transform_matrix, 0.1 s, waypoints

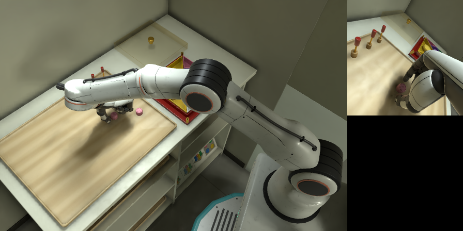R 726 -109 32, 0 0 -100, -21 -98 0, 24, tips 21 34 176, 21 98 178, 9 62 105, -14 57 94, -30 55 85. Base. Camera 277 496 1044, 19 -55 -81, -92 -38 4
matrix: 0.978 -0.210 -0.005 0.726 -0.210 -0.978 0.000 -0.109 -0.004 0.001 -1.000 0.032; gripper: 0.024; thumb: 0.021 0.034 0.176; index: 0.021 0.098 0.178; middle: 0.009 0.062 0.105; ring: -0.014 0.057 0.094; little: -0.030 0.055 0.085
base: 0.000 0.000 0.000

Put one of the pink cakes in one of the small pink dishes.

matrix: 0.977 -0.213 0.000 0.726 -0.213 -0.977 0.001 -0.109 -0.001 0.000 -1.000 0.032; gripper: 0.022; thumb: 0.021 0.036 0.176; index: 0.021 0.095 0.178; middle: 0.009 0.062 0.106; ring: -0.014 0.056 0.094; little: -0.029 0.055 0.084
